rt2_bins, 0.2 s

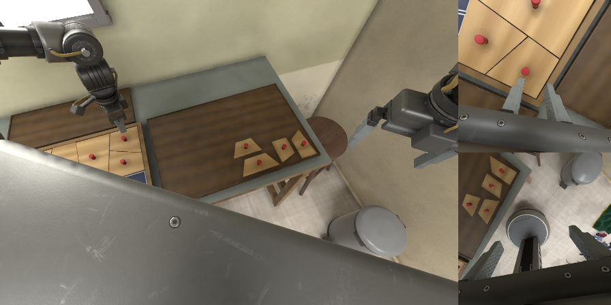R 370 -210 327, 0 0 -100, -8 -100 0, 110. L 391 499 79, -13 10 -99, 62 79 0, 33. Base. Camera 111 19 669, 44 14 -89, 30 -95 0

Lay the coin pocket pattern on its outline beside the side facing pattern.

0 128 128 128 128 128 128 0 155 101 128 126 123 126 177 128 128 128
